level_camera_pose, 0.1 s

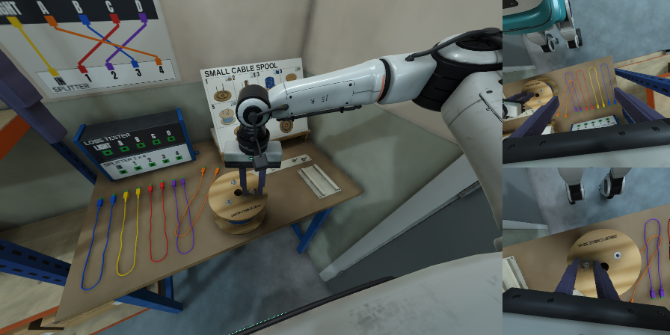R 3 402 295, 0 100 0, -100 0 1, 34. L -307 114 154, 0 100 0, -96 0 -28, 128. Base. Camera 518, 0 72 70, 100 0 0
R501600324500600500400500501034 L423528288500600500404500472128 B500500500

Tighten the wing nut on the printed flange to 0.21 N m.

R501600324501600500410501456034
